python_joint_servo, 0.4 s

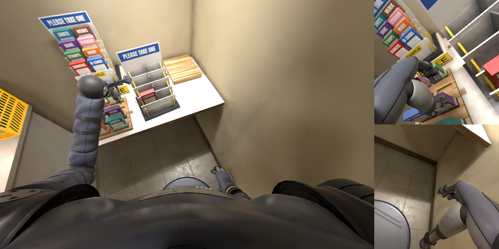R joints -57 12 -15 132 -12 -39 21, 174 -143 751, -6 12 -99, 100 8 -5, 96, tips 15 -12 123, 21 106 124, 4 106 125, -13 107 122, -28 104 102. L joints 19 27 -6 119 6 -96 34, 537 327 977, 11 6 -99, -90 -41 -12, 34, tips 15 -23 124, 24 -71 125, 6 -71 126, -10 -41 63, -21 -39 58. Torso joints 742. Base. Camera 117 -1 1436, 50 -1 -87, -2 -100 0
right.servo_j([-1.003, 0.214, -0.259, 2.305, -0.205, -0.688, 0.368])
right.gripper.move(0.096)
right.move_thumb(0.015, -0.012, 0.123)
right.move_index(0.021, 0.106, 0.124)
right.move_middle(0.004, 0.106, 0.125)
right.move_ring(-0.013, 0.107, 0.122)
right.move_little(-0.028, 0.104, 0.102)
left.servo_j([0.327, 0.469, -0.101, 2.074, 0.103, -1.681, 0.594])
left.gripper.move(0.034)
left.move_thumb(0.015, -0.023, 0.124)
left.move_index(0.024, -0.071, 0.125)
left.move_middle(0.006, -0.071, 0.126)
left.move_ring(-0.010, -0.041, 0.063)
left.move_little(-0.021, -0.039, 0.058)
torso.move(0.742)
base.move(0.000, 0.000, 0.000)

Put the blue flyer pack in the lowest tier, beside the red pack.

right.servo_j([-1.003, 0.213, -0.259, 2.304, -0.205, -0.688, 0.368])
left.servo_j([0.079, 0.608, 0.176, 2.047, 0.315, -1.443, 0.460])
left.gripper.move(0.038)
left.move_thumb(0.015, -0.020, 0.124)
left.move_index(0.024, -0.074, 0.125)
left.move_middle(0.006, -0.074, 0.126)
left.move_ring(-0.010, -0.041, 0.066)
left.move_little(-0.021, -0.040, 0.059)
